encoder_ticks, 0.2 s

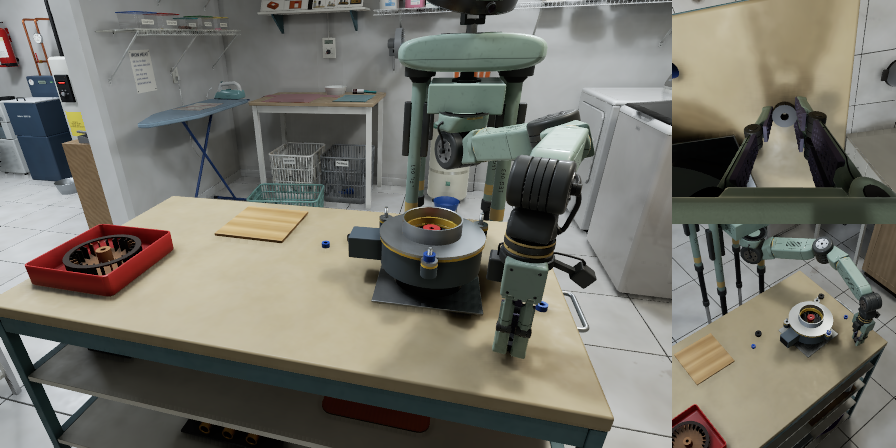R joints -36 108 101 57 69 91 -101, 877 86 34, 0 0 -100, 99 -14 0, 27. Torso joints 620. Base. Camera 1412 -30 456, -87 -26 -42, -27 96 -3
1641,3278,3203,2694,2830,3078,899,27,620,0,0,2048

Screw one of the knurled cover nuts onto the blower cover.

1653,3310,3196,2665,2808,3114,826,17,620,0,0,2048
